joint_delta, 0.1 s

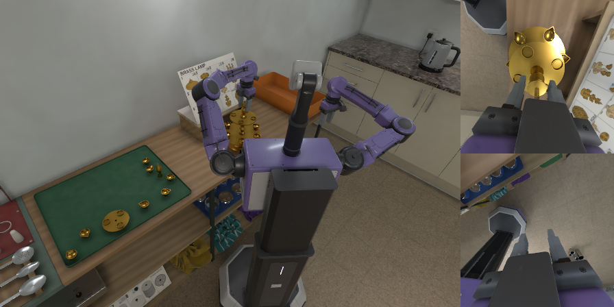R joints 118 68 78 109 -31 -125 60, 456 -308 1029, 0 0 -100, 42 -91 0, 42. L joints 134 16 50 76 -14 -98 -162, 560 108 1058, 1 1 -100, 79 61 1, 46. Torso joints 696. Base. Camera -675 296 1832, 74 -8 -67, -7 -100 4

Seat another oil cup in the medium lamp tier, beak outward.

L526485513434568403533500 B500500500
